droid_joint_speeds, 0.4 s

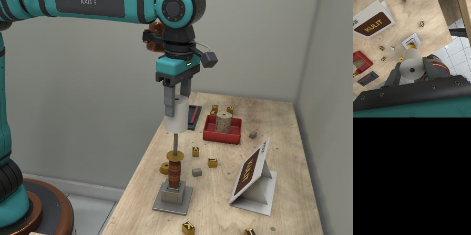R joints 30 7 82 0 91 -169, 635 -336 279, 0 0 -100, -67 -75 0, 53. Camera 510 -1026 614, 16 87 -46, 99 -16 3

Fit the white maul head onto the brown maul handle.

[0.00, 0.00, 0.04, 0.00, -0.04, 0.00, 0.61]
